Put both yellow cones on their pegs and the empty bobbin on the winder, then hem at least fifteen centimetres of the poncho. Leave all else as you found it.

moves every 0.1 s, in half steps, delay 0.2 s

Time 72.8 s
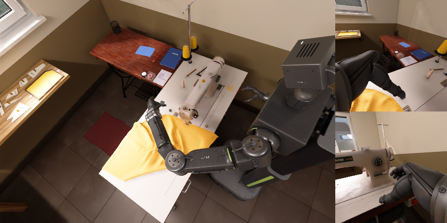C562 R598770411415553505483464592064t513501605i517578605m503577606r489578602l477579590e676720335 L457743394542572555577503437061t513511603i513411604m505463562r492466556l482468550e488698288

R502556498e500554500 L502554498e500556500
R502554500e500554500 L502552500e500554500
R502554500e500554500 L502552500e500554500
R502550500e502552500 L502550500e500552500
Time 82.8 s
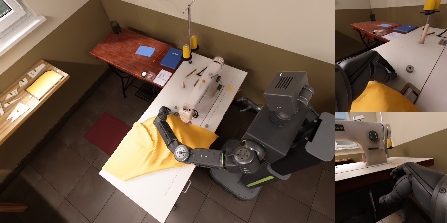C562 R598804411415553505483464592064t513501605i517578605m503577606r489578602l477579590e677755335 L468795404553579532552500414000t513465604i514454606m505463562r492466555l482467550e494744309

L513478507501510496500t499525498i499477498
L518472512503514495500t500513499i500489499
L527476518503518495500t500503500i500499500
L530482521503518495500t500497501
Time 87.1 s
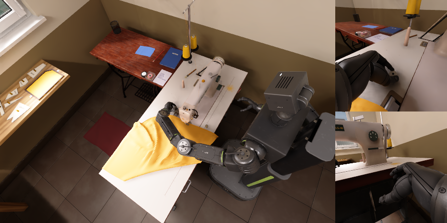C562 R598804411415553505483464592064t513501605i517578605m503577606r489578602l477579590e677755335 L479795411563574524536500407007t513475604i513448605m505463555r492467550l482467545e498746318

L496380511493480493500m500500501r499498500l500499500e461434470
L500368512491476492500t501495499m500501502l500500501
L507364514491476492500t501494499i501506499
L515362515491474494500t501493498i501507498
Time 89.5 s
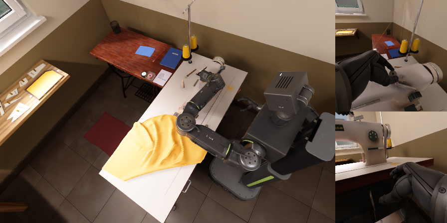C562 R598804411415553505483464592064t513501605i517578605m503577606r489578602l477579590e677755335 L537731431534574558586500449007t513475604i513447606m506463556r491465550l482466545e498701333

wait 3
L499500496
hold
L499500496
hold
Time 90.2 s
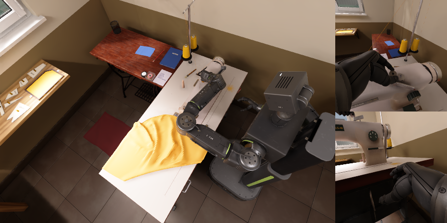C562 R598804411415553505483464592064t513501605i517578605m503577606r489578602l477579590e677755335 L538732431534574558586500450007t513475604i513447606m506463556r491465550l482466545e498701334

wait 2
L504498503
L505500505
L508500510
L508500510t501495499m500500501r500500501
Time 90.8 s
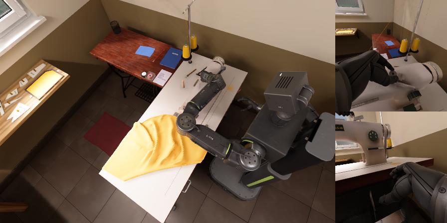C562 R598804411415553505483464592064t513501605i517578605m503577606r489578602l477579590e677755335 L538732431534574558586500450007t513475604i513447606m506463556r491465550l482466545e498701334

L510500510
L510500510
L508500512e510494512
L508500512
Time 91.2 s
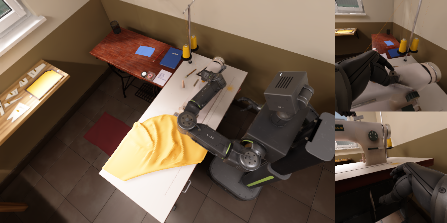C562 R598804411415553505483464592064t513501605i517578605m503577606r489578602l477579590e677755335 L539732433534574558586500449007t513475605i513447606m506463557r492465551l482466546e499702336

L508500510
L508502510
L508502510
L506502509
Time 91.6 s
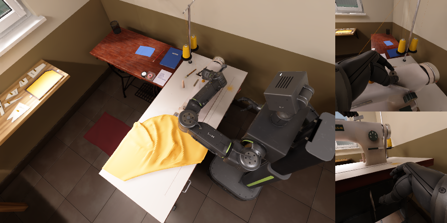C562 R598804411415553505483464592064t513501605i517578605m503577606r489578602l477579590e677755335 L540733435534574558586500449007t513475605i513447606m506463557r492465551l482466546e501701338

L505504505
L504506503
L502510498
L500512498
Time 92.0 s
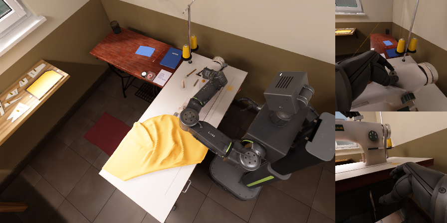C562 R598804411415553505483464592064t513501605i517578605m503577606r489578602l477579590e677755335 L541733437534574558586500449007t513475605i513447606m506463557r492465551l482466546e502702339

L500512498
L500512498
L500512498
L501510496
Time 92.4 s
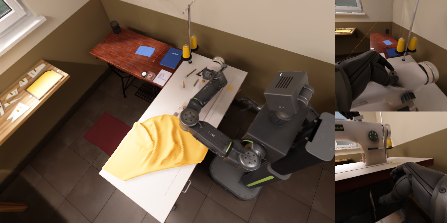C562 R598804411415553505483464592064t513501605i517578605m503577606r489578602l477579590e677755335 L541736438534574558586500449007t514475605i513447606m506463557r492465551l482466546e502703340

L501508496
hold
hold
hold
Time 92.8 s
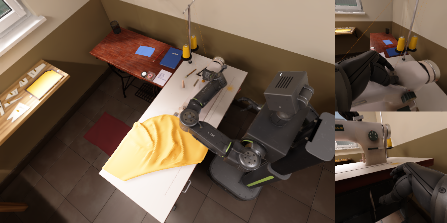C562 R598804411415553505483464592064t513501605i517578605m503577606r489578602l477579590e677755335 L541737437534574558586500449007t514475605i513447606m506463557r492465551l482466546e502704340

Lt501496499
L503494496t500498500i500502500
L497474493502500498500t500501500i500499500
L488448489507502497500i500499500e486478479
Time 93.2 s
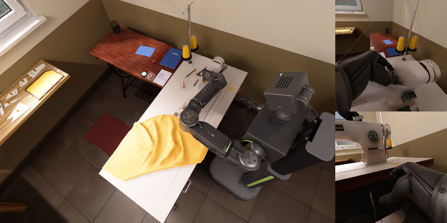C562 R598804411415553505483464592064t513501605i517578605m503577606r489578602l477579590e677755335 L541737437534574558586500450007t514475605i513447606m506463557r492465551l482466546e502704340

L461424474516508493500t500502500i500499500e464476446
L434416456528514492500t500503500i500498500e441492408
L410426439538518492500t500505500i500495500e428514375
L397442426544518495500t500503500m500500502r500500502l500500501
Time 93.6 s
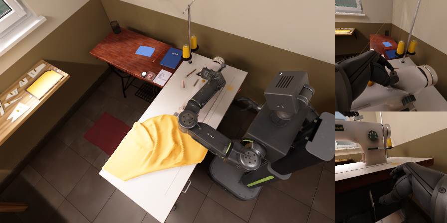C562 R598804411415553505483464592064t513501605i517578605m503577606r489578602l477579590e677755335 L538729436536571560585501448010t514477605i513446606m506463557r492465551l482466546e500702337

L391462414547518498500t499501500r500501503l500501503
L391478406549516502500l500501503
L390494400548514506500m500500503r500501503e470576339
L393506394545512509500t500498499i500503499m500500503l500500502e486578338
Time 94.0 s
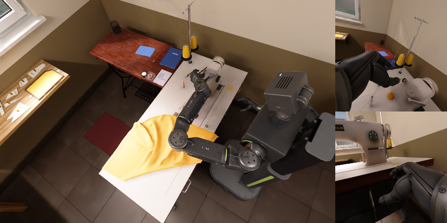C562 R598804411415553505483464592064t513501605i517578605m503577606r489578602l477579590e677755335 L522720424545554572580512441015t513480605i513441606m506463559r492466553l482467547e489706315

L396514391543508511500t500493499i500508498m500500502r500500501e503578345
L401522388538504514500t500497500i500503500m500500501r500500501e518578355
L403528386534500515500t500497499i500503499r500499500
L407532385529498516500t500494498i500506498m500500498r500500498l501500498
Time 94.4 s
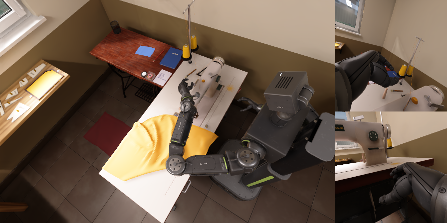C562 R598804411415553505483464592064t513501605i517578605m503577606r489578602l477579590e677755335 L502720405547535581575533443008t513476604i513446605m506463562r492466555l482467550e486722284

L412536384523492517500t500501500i500499500m500500501r500501500l501500500
L416538381517488516500i499497501r500500501
L421538380511482517500r500500501l500500501
L423538378505476515500
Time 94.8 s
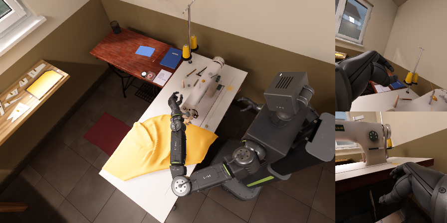C562 R598804411415553505483464592064t513501605i517578605m503577606r489578602l477579590e677755335 L487725386541527587573548451007t513475604i513446605m506464562r492467555l482467549e493733264

L429536377495470515500
L435532378487464514500
L448524387480460510500
L457518399476458507500
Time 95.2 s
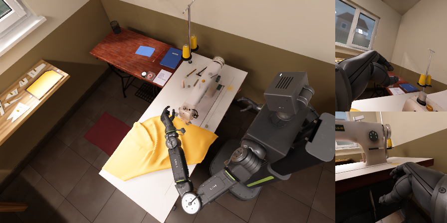C562 R598804411415553505483464592064t513501605i517578605m503577606r489578602l477579590e677755335 L476730369528529591574554460010t513476604i512444605m506464563r492466555l482467550e502737251

L466512415473458505500e538432434
L474506429471458504500e529426447
L483502443473464503500e522436464
L488500457475468501500e517456475
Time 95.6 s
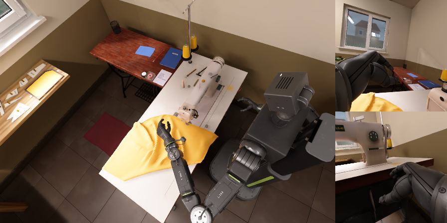C562 R598804410415553505483464592064t513501605i517578605m503577606r489578602l477579590e677755335 L468734351503544590580552471010t513476604i512444605m506464563r492466555l482467550e511727236

L492500468480474498500
L495500476484480499500
L497500485488488498500
L500500492
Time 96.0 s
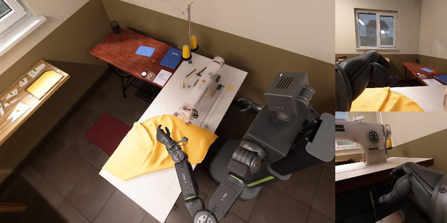C562 R598804410415553505483464592064t513501605i517578605m503577606r489578602l477579590e677755335 L466734344490555583584549478010t513476604i512444605m506464563r492466555l482467550e514721232

hold
L500500500500498500500
hold
hold
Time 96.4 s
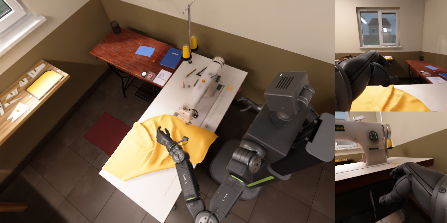C562 R598804410415553505483464592064t513501605i517578605m503577606r489578602l477579590e677755335 L466734343488557581585548478010t513476604i512444605m506464563r492466555l482467550e514721232

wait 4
L504498503
L503498505
hold
hold
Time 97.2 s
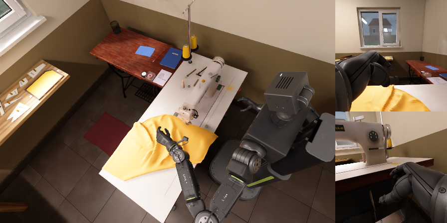C562 R598804410415553505483464592064t513501605i517578605m503577606r489578602l477579590e677755335 L466734343488557581585548479010t513476604i512444605m506464563r492466555l482467550e514721232

hold
hold
B500503494
B500507484
B501512471
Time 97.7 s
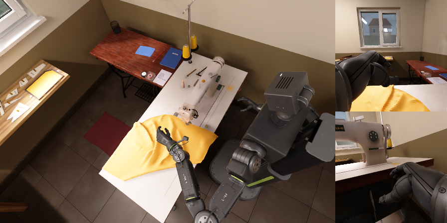C562 R598804410415553505483464592064t513501605i517578605m503577606r489578602l477579590e677755335 L466734344488557581585548479010t513476604i512444605m506464563r492466555l482467550e514721232

B501517460
B501522450
B502526441
B502529433
